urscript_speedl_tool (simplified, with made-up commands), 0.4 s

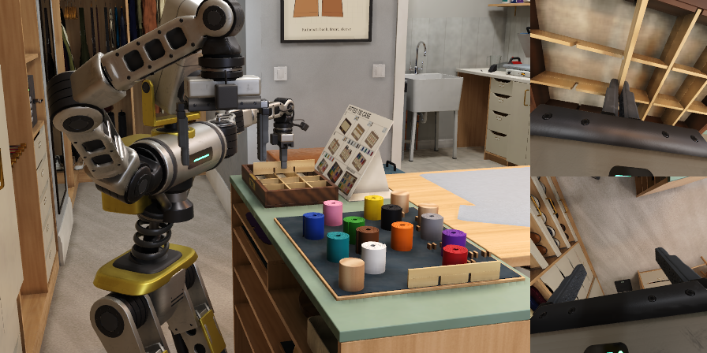R -66 211 978, 0 100 0, 97 0 23, 110. L 61 518 2218, 0 100 0, 22 0 -97, 4. Base. Camera 602, 0 24 97, 100 1 0

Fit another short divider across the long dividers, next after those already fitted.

right: speedl(in_tool([0.000, 0.000, 0.000, 0.00, 0.00, 0.00]), a=5)
right: rq_move(0)
left: speedl(in_tool([-0.001, 0.000, 0.071, -0.01, 0.00, 0.00]), a=5)
left: rq_move(255)
set_base([0.000, 0.000, 0.000])
